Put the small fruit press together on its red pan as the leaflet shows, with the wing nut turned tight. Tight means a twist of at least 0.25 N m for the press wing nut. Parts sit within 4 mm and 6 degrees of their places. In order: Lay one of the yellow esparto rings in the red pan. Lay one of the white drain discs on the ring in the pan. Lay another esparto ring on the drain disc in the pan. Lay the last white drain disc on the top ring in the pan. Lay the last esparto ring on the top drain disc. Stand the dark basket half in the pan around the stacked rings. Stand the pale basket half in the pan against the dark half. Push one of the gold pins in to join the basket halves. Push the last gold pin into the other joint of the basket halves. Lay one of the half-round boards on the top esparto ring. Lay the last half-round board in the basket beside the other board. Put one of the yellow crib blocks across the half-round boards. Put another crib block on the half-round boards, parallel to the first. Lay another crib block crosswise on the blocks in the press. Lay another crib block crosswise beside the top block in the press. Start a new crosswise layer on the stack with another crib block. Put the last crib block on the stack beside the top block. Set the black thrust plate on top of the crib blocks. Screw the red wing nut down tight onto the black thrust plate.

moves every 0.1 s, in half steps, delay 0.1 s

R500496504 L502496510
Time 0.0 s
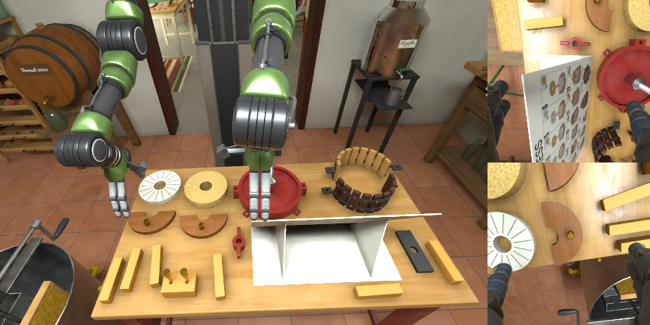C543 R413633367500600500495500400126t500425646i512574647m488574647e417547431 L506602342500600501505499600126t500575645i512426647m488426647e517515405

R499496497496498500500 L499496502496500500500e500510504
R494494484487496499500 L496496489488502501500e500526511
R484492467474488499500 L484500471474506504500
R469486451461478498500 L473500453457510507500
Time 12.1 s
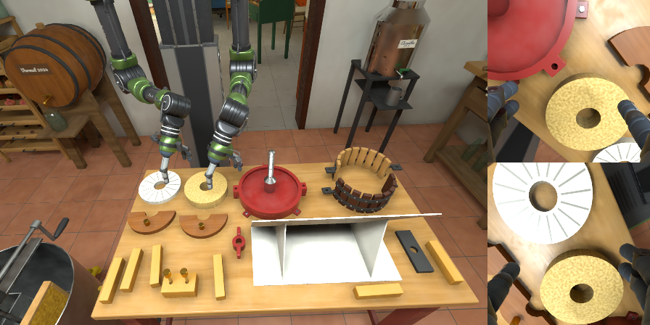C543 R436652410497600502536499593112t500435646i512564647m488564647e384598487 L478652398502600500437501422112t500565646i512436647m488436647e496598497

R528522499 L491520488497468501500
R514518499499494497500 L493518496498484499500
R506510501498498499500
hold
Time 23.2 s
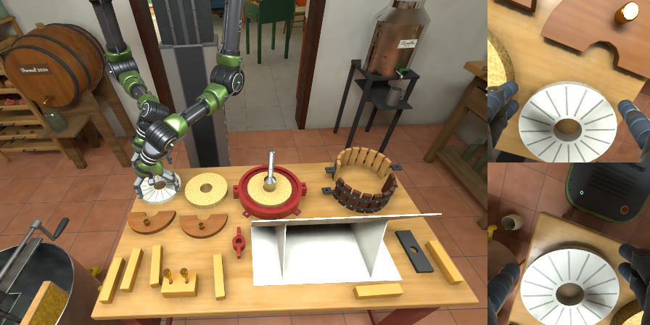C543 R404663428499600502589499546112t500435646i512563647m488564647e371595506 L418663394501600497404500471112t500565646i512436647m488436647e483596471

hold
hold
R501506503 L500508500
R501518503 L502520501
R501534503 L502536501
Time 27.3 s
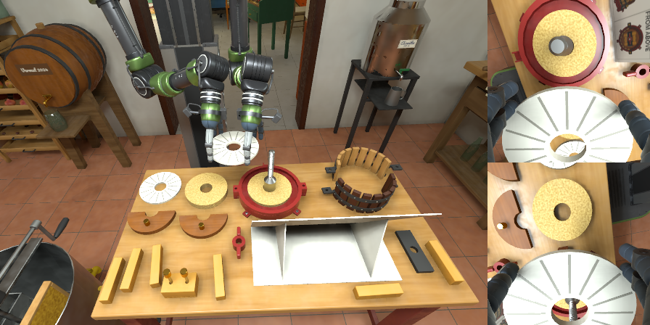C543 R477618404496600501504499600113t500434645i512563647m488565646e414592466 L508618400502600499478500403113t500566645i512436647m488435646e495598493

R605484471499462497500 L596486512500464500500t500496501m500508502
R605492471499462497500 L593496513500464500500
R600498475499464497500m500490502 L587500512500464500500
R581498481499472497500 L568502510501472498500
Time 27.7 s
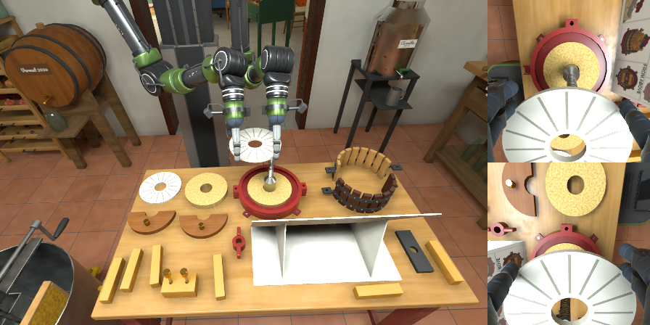C543 R494616398496600500482499598113t500435646i512563647m488565646e425585460 L526616402502600500500500400113t500566645i512436647m488435646e495598490

R560498487500480496500 L546500507500480500500t500495501
R535496494t500503501i500499500m500494501 L522500505m500508501
R516496500t500506501i500496500 L505498503
R505496503499498497500t500508502i500495501m500493502 Lm500509501
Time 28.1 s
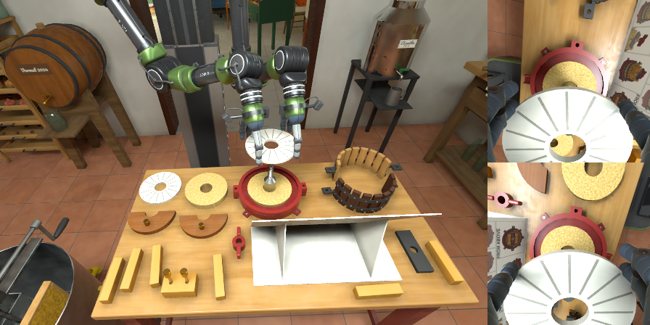C543 R504617396496600500471499596113t500434646i512563647m488565646e430582457 L535617402502600501511501401112t500566645i512436647m488435646e496598489

Rt500507501 Lm500509502
Rt500504501i500499501m500493502
R504498505t500501500i500501500m500494501 L495500502
R504512505i500502499 L495514502500498500500m500510502
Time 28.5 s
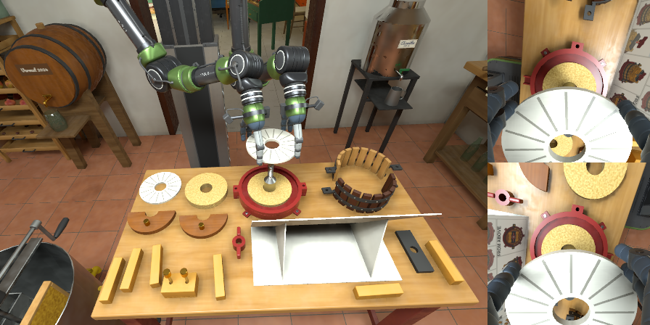C543 R504617396497600500470499595110t500436646i512559648m488567646e429582458 L535617403502600501511501401112t500565645i512436647m488435646e496598489

R504530505 L493532501
R503560504i500501500 L493562501m500510502
R504586502i500501500m500495501 L494586499
R504606502t500501500i500501500m500496501 L494606499
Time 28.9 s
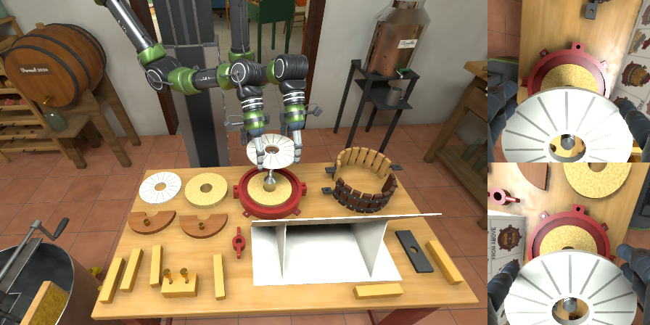C543 R504626395496600500470499595112t500435646i512561647m488566646e428583458 L535626402502600501512501401112t500565645i512436647m488435646e494598492

R504614502i500501500 L493616501m500511502
R503612504 L493616501
R503606504i500501500 L493610501
R503592504 L493594501
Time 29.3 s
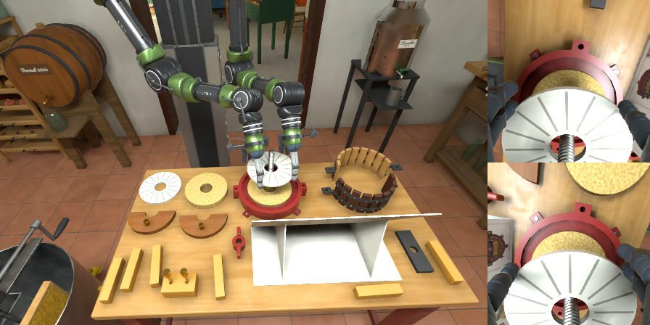C543 R504647395496600500470499595113t500434645i512562647m488566646e428584458 L535647402502600502512501401112t500565645i512436647m488435646e493598496

R503578504 L493580501
R503564504 L493566501m500511503
R503554504t500502501 L493556501m500512503
R503542504 L496544500t500496502
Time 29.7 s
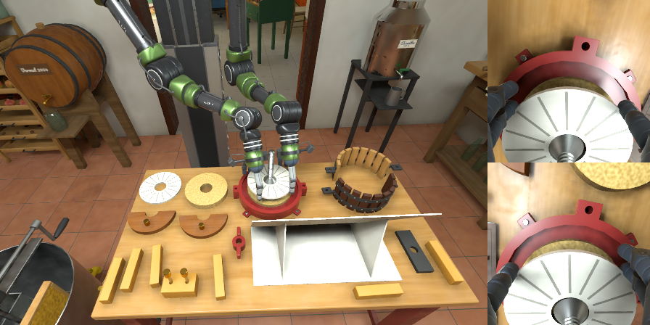C543 R503660395496600500470499595113t500434645i512562647m488566646e430582457 L535660402502600502512501401112t500565645i512436647m488435647e492598496

R501532503m500497501 L499534502t500500502i500495500m500507503
R493518501t500501500m500499500 L507520504t500503502i500494500m500504503
R484508500t500499500i500501500m500501500 L515510506t500503501i500495500m500503502
R476502498t500498500i500503500m500503500 L520502504498500499500t500503500m500501501
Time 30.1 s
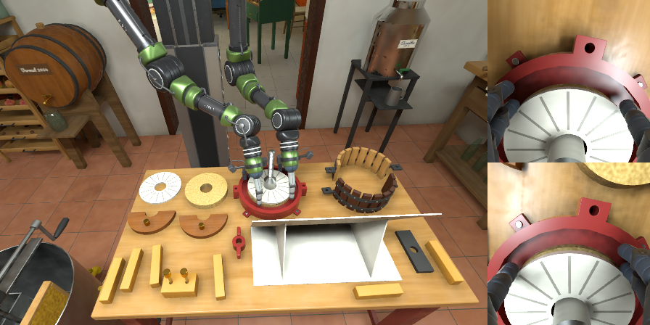C543 R503664395497600500470499595113t500434646i512562647m488565646e430582457 L536665402502600501512501401117t500568647i512431647m488438649e493598495

R474500497t500495500i500506500m500506500 L522498505t500502499m500497499
R481488497i500506500m500504500 L513488505t500502499m500493498
R488474500 L507474504t500501499m500493498
R495442502 L499442502
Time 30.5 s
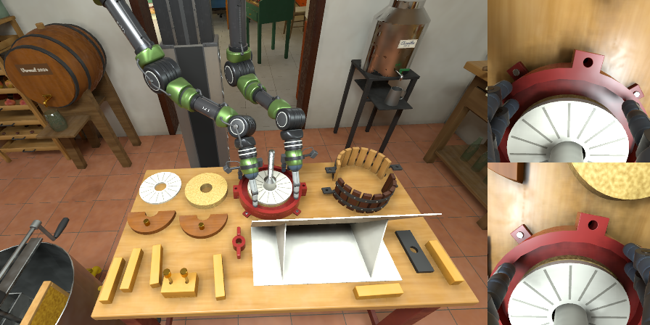C543 R499663394497600500470499595124t500429646i512569647m488571646e426584458 L539663403502600501512500401122t500571646i512430647m488432648e493598495

R494412503500502500500 L495412502500502500500
R484386507500504500500 L484386500500504500500m500499499
R472376510500508500500t500504500i500497500m500495501 L471374498500508500500t500497500i500504500m500503500
R460372514500510500500t500505500m500494500 L460370498500512500500t500496500i500505500m500504500
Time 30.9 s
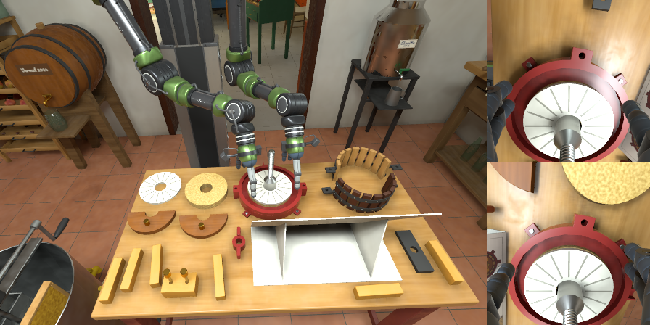C543 R497645395498600500472500596122t500430646i512569647m488570646e422587461 L537645403503600500510500400122t500570646i512431647m488431647e492598496

R451374514502514501500i500497499 L452372496502514501500t500496500i500505500m500504500
R445380517502516501500t500501500i500500499m500499500 L444378494502516501500i500502500m500501500
R439388519501518503500t500506501i500497501m500496501 L437390495502516501500t500489502i500508502m500508502
R426416523501522503500t500501500i500498500m500499500 L422418493500520500500t500497501i500503501m500502501
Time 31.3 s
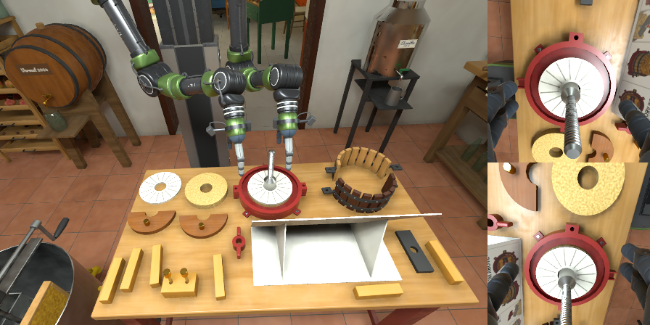C543 R488623398498600500481500598113t500435646i512566647m488565647e417590463 L528623402503600500500500400110t500564646i512437647m488436647e494598493

R415450526501526503500t500504501i500496501m500496501 L408450493500524500500t500491501i500508501m500507501
R407498528502528501500t500498499i500499499m500501499 L400496491502528501500t500504498i500497498m500498498
R408538527502528501500 L399536492502528501500
R411572524501526503500 L406572492501526503500i500495499
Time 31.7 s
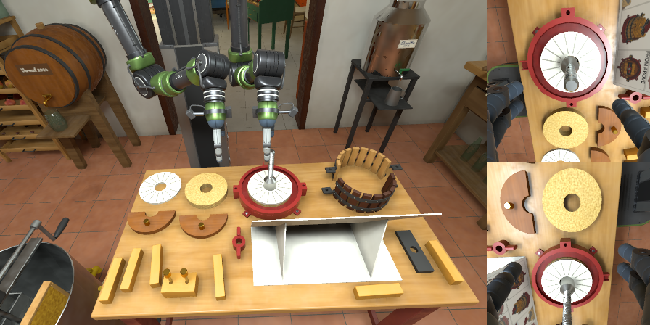C543 R473620402498600501497499600110t500436646i512563647m488563646e409594468 L511620400503600501485501401107t500562646i512439647m488438647e495598494

R418592524499524502500i500501500m500501500 L413592493499524502500
R423602524499522502500 L419602494499522502500i500499500m500499500
R426606523500522500500 L419606494499522502500t500501500
R424606522500522500500 L419608494499522502500
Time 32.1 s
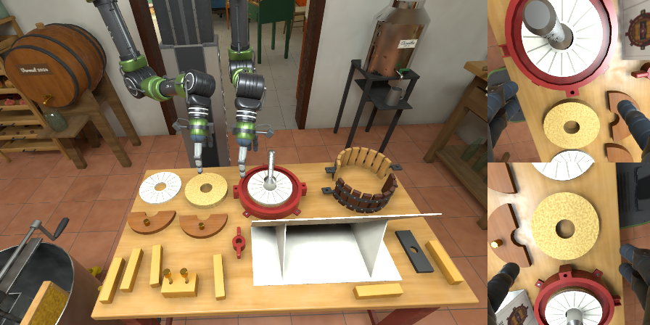C543 R459637406497600501512499599112t500435645i512564647m488564646e396597477 L496637398503600501470501404111t500565645i512436646m488436646e495598499

R424606522500522500500 L419606494497522501500
R426604523500522500500 L421604495497522501500
R431596521500520500500 L423598494497520501500
R446576518500516500500 L438578496499516502500
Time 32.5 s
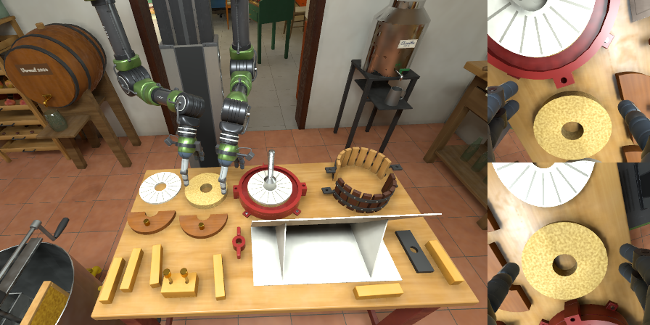C543 R446656410498600502525499597112t500435645i512564647m488564646e387598484 L482656397503600500458501409112t500565645i512436646m488436646e496598499

R463554514500512500500 L456556496499512502500
R480528507 L478530499
R491512504
hold
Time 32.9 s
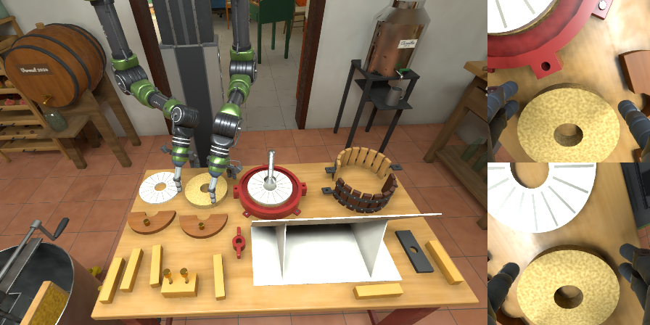C543 R441663411498600502530499595112t500435645i512564647m488564646e385598486 L476663396503600500453501412112t500565645i512436646m488436646e497598497

hold
hold
R500508500 L499508502
R502518501 L499518502
R501534503 L499534502
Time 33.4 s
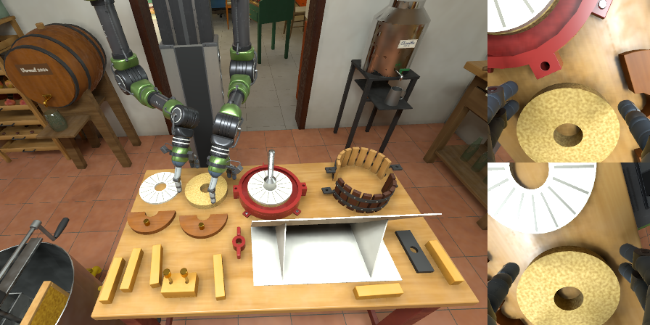C543 R441664411498600502530499595112t500435645i512564647m488564646e385598486 L476664396502600499453501412112t500565645i512436646m488436646e497598497

R501542503497500501500 L499542502
R499540502 L499540502
R502528501 L498530504
R504516500 L494516503
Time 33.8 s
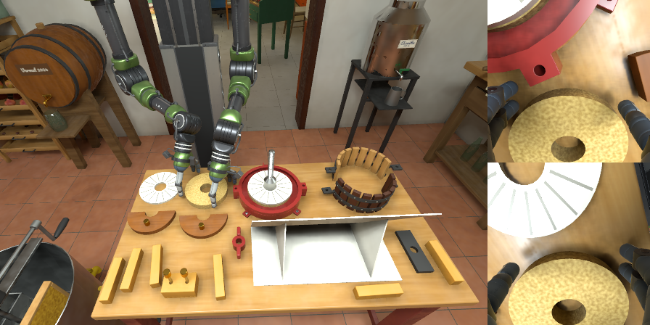C543 R441671411497600501530500595112t500435645i512564647m488564646e386598485 L476671396502600500453501412112t500565645i512436646m488436646e496598496

R508506498 L490506506
R514502496 L484500507
R517498494 L484498509
R515496494 L486498508
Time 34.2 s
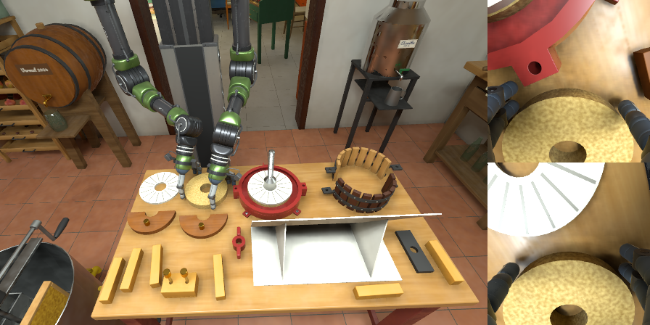C543 R443673410497600501530500595112t500435645i512564647m488564646e388598483 L474673397502600499453501412112t500565645i512436646m488436646e497598496

R509494496 L490494506
R507486499 L493486505
R505474498t500501501m500497501 L495474504m500503501
R508456498501498498500t500502501m500496501 L500458504t500498501m500504501
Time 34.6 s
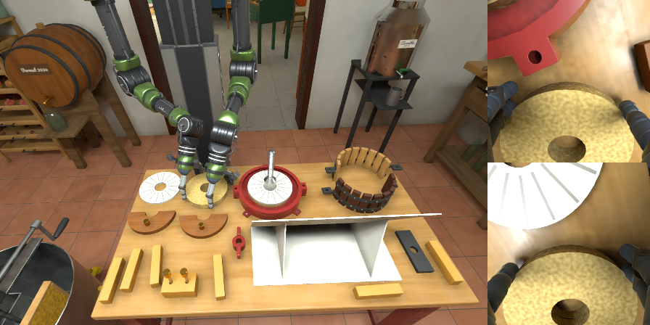C543 R444672410497600501530500595115t500433645i512564647m488567646e388598483 L473671398503600499453500412115t500567645i512436646m488433646e497598497

R515438497501496498500m500495501 L509440505500498500500m500505501
R531422494500492500500 L527424506500492500500t500497501m500506501
R547410489498486499500t500503501m500494502 L545414506500486500500m500507502
R561404485498482499500m500493502 L560408508500482500500t500496501
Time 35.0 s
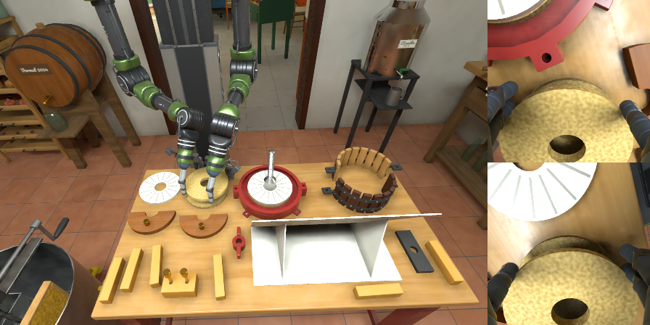C543 R447661409497600502527499596115t500434645i512564647m488567646e389598482 L476661398503600499456500410115t500567645i512436646m488433646e497598500

R568402485501480498500 L566406509502482501500m500508502
R570402486501480498500m500495501 L569404508502480501500
R570402484501480498500t500505501i500497501m500494502 L569404508502480501500t500495501m500509502
R572402485500480500500t500509502i500494501m500492502 L569404508500480500500
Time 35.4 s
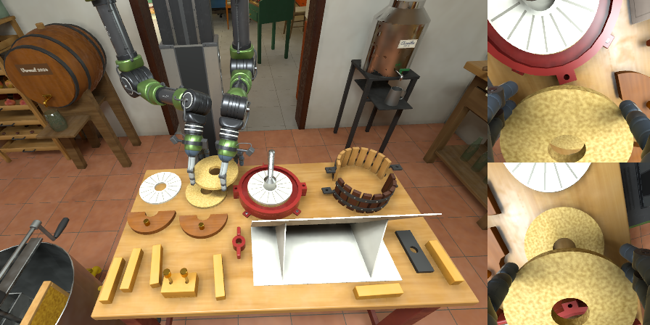C543 R458645407497600501516499599115t500434646i512564647m488567646e397597477 L488644399502600499466500406115t500567645i512436646m488433646e496598501

R572402485500480500500i500494501m500491502 L569404508500480500500m500510502
R572400485500478500500 L568404510501480498500t500495501m500511502
R572402485501478498500t500505501i500499500m500492502 L568406510501480498500
R577412485501478498500t500504501i500501500m500493502 L570414509500478500500m500512502
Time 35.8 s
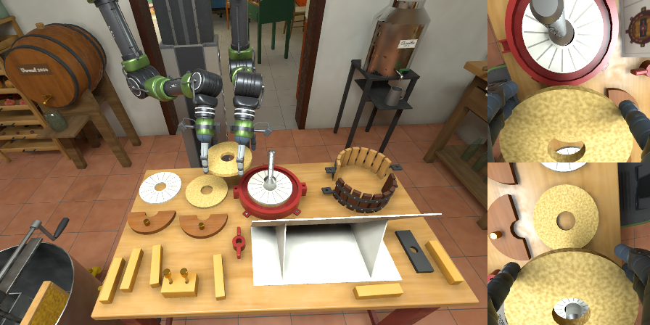C543 R470628404496600501504499600110t500436646i512558648m488568646e407594470 L501628400503600500478500402114t500566645i512436646m488433646e494598498

R582428484501476498500t500502501i500502500m500493502 L578428509500476500500
R592452482501474498500t500501500i500503499m500494501 L586452509502474501500t500494502m500512503
R602472481499472497500t500502501i500502500 L593474510501472498500m500513503
R607490479499470497500t500506501i500499500m500491502 L597490510501470498500
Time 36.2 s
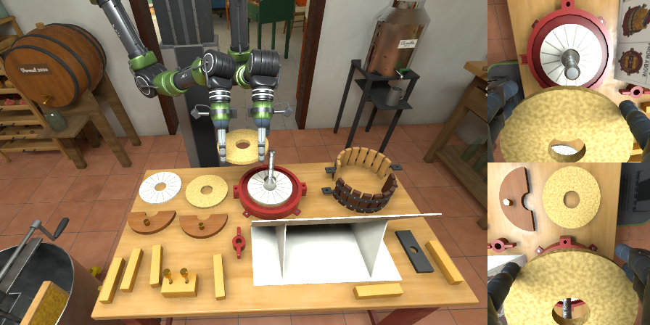C543 R485617400496600501489499599113t500434646i512560647m488568646e419589463 L516617401502600500493500400114t500566645i512436646m488434646e495598493

R605496480499470497500m500492502 L593498510500472500500t500493502m500514503
R586498486501476498500m500491502 L575500509500476500500
R560498490499482497500t500505501m500492502 L551502507500484500500t500493501
R534498496t500503501i500501500m500493502 L525500505t500492501m500515502
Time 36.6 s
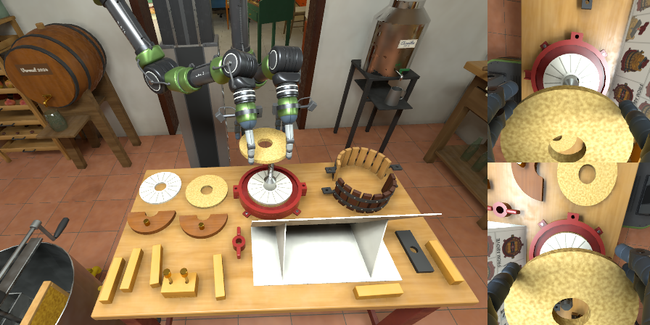C543 R501617396496600500473499596111t500435646i512559648m488568646e429583458 L532616402502600501509501400114t500566645i512436646m488434646e496598489

Rt500502501i500502500m500494502
Rt500501501 L497496501499498497500
Lt500491502m500515503
Rt500506501i500498500m500491502 L495498502500500500500
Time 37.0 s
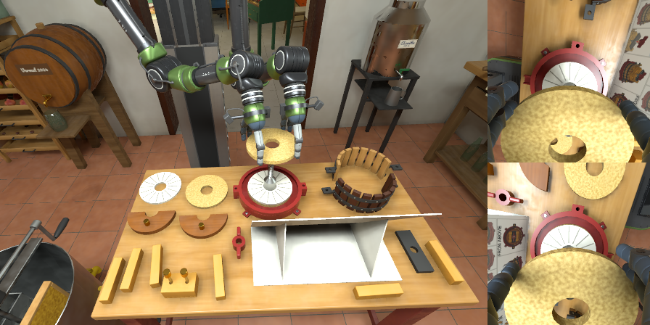C543 R504617396497600500470499596113t500434646i512561648m488568646e430582458 L535616402503600501512501401114t500566645i512436646m488435646e496598489

Rt500511502i500495501m500489503 Lm500516503
Rt500513502i500493501m500487503
R503498504t500509502i500496501 L495500502t500491502
R502512505t500507501i500499500m500489502 L495514502
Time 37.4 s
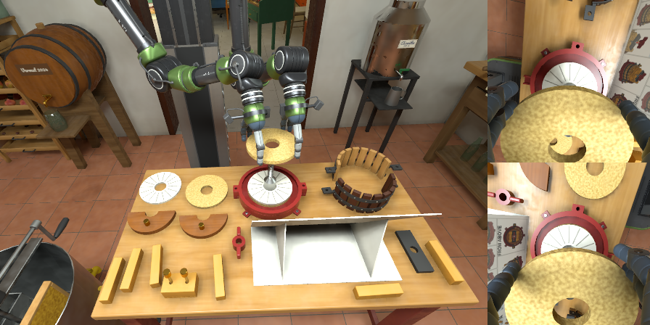C543 R504617396497600500470499596108t500437646i512556648m488568646e430582458 L535617403502600501512501401113t500566645i512436646m488434646e496598489

R502530505t500504501i500502500m500490502 L495532502m500517502
R503562504t500503501i500504500m500491502 L495564502t500490503m500518503
R503588504t500502500i500504499m500492502 L496590500
R501610503 L494610499
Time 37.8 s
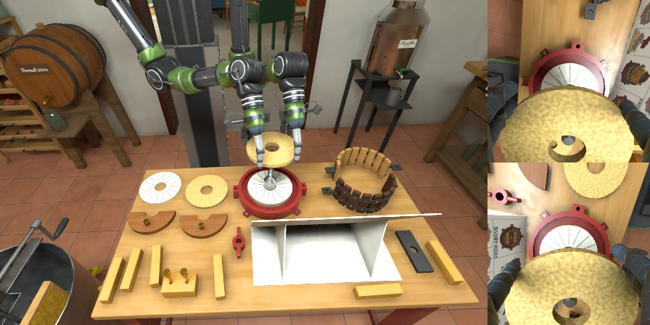C543 R504624396497600500470499596110t500435646i512558649m488568646e428583458 L535624402502600501512501401113t500566645i512436646m488435646e494598492

R501616503t500506501i500500499m500490502 L493618501m500518503
R501614503 L493616501t500490502
R503608504t500505501i500501500m500492502 L495610502m500519503
R503592504t500503501i500502500m500494502 L495594502
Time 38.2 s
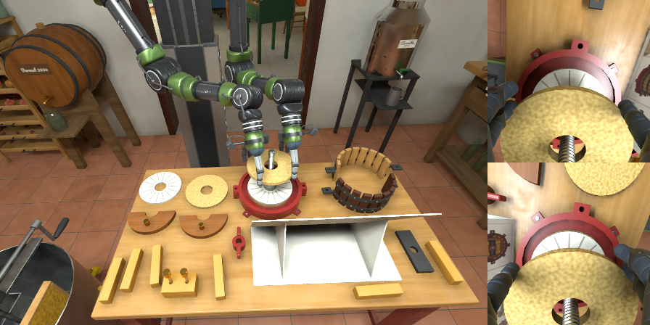C543 R504645395496600500471499596111t500435646i512558647m488567646e428584459 L535645402502600501512501401113t500565646i512436646m488435646e492598496

R503578504t500502501i500503500 L495578502
R503562504t500501500m500495501 L495564502m500520502
R503550504m500496501 L495552502t500495502i500495500m500515504
R499536502t500501500i500499500m500499500 L497538501t500498502i500494500m500513504
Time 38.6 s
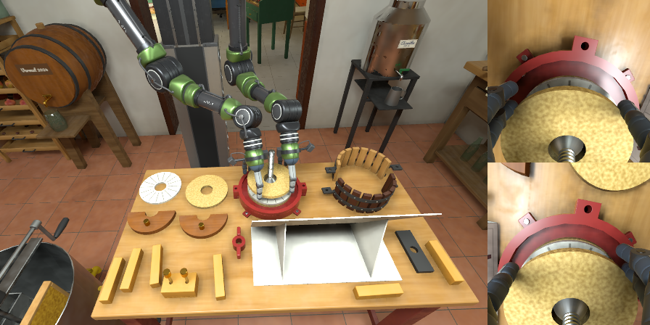C543 R504659395496600500471499596113t500434645i512561648m488567646e430582457 L535659402502600501512501401112t500565646i512436646m488435646e492598496

R496522500t500500501i500499500m500501500 L504524502t500499502m500511504
R485510498t500499500i500501500m500503500 L513512505m500510504
R476502498t500497500i500504500m500504500 L521502507t500498502m500507503
R473498499t500496500i500505500 L522498505t500501500m500503501
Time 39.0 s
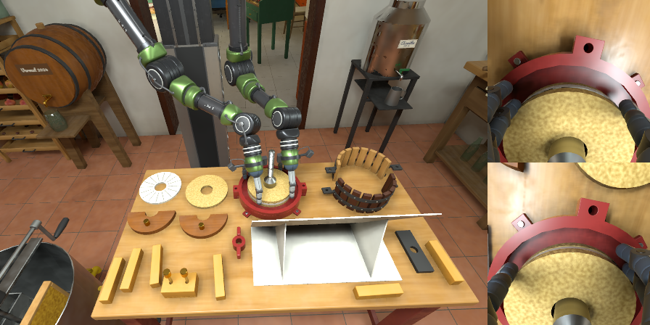C543 R502663395497600500470499595115t500433646i512561648m488570646e428583458 L536663403502600501512501401113t500566647i512430646m488441650e492598495

R479492497i500506500m500500501 L516492504t500505498m500496499
R487474499i500505499 L507472504t500505498m500489497
R493448501i500504499 L501446503m500489496
R494414503500502500500m500499500 L494414503500502500500t500502499m500492497
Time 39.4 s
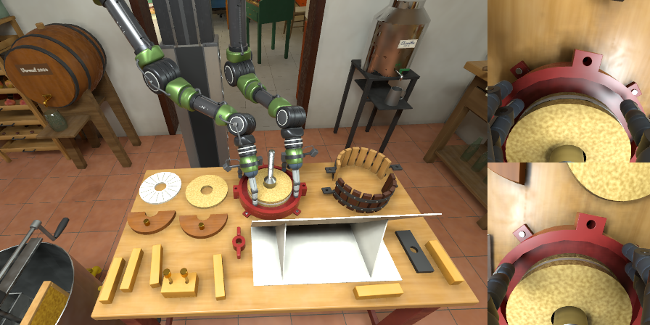C543 R499660394497600500470500595123t500429645i512568647m488571647e425585459 L539661403502600501512501401119t500570646i512430646m488436649e493598495

R484390507500504500500 L486388501500504500500
R471374511500510500500 L471374498500510500500
R456372517502514501500t500504500i500496500m500497500 L459372496500514500500t500496500i500505500m500504500
R448374519502518501500t500505500i500495500m500495500 L450374495500516500500t500495500i500506500m500505500
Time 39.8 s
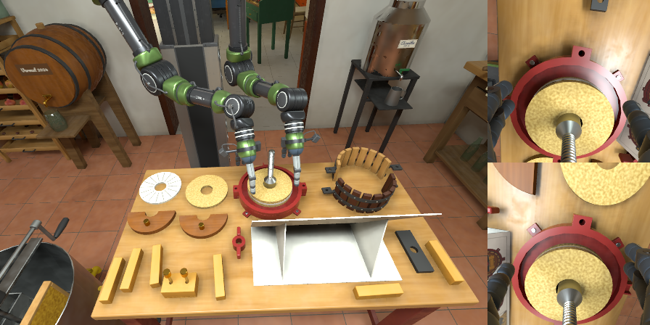C543 R496641396498600499474500597124t500429646i512569647m488570647e420588462 L536641403502600500508500400123t500571645i512430646m488431647e493598495

R443380521502518501500t500505500 L444378494500518500500t500495500
R434396525501522503500i500498500m500499500 L433396493502522501500t500494501i500505501m500504501
R422420530501526503500t500509502i500493502m500493502 L420420492502528501500t500499500i500501500m500500499
R408458534501532503500t500502500i500498500m500498500 L405458491502532501500i500499500m500500499
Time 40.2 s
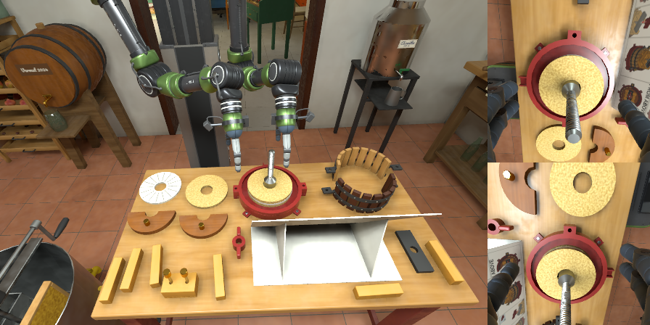C543 R486621399498600500486500599113t500435646i512564647m488565647e416591464 L526621401503600500496500400110t500564646i512437647m488437647e495598492

R400496536502536501500t500499499i500501499m500500499 L392494488500536500500m500499500
R395528538502538501500t500496499i500503499 L385528489500538500500i500499500m500499500
R395548538501538503500 L382546490499538502500
R399556538501538503500 L384556491501538503500
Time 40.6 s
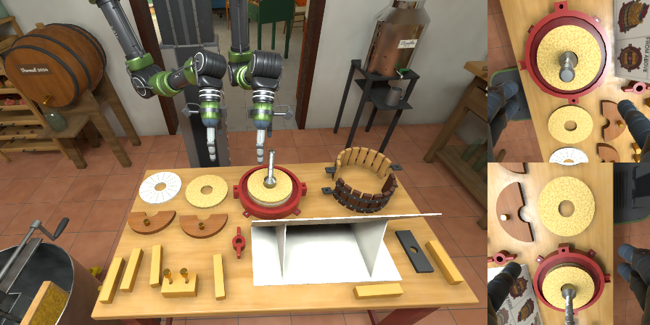C543 R469620405498600501507499600111t500436646i512563647m488564647e404595472 L507620399504600500474501403112t500565646i512436647m488436647e495598495

R403558535499538502500 L384558491501536503500
R403560535500538500500 L384560491499536502500
R403560535500536500500 L382560490499536502500
R403560535500536500500 L380562491499538502500
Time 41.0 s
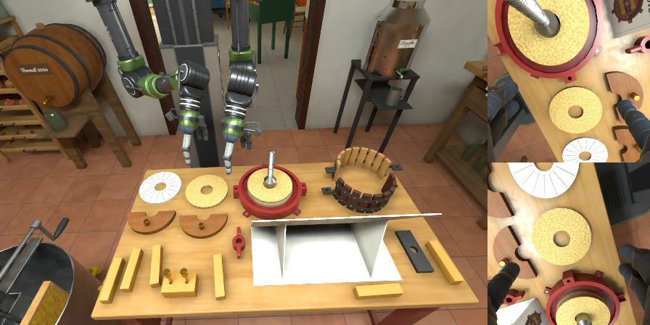C543 R451631412498600501530499595112t500435646i512564647m488564646e391598481 L486631397503600500453501412112t500565646i512436647m488436647e496598496

R405560535499538502500 L379560492499538502500
R405560535501538503500 L378560494499538502500
R406560533501538503500 L378560494499538502500
R409558532500536500500 L376560493499538502500
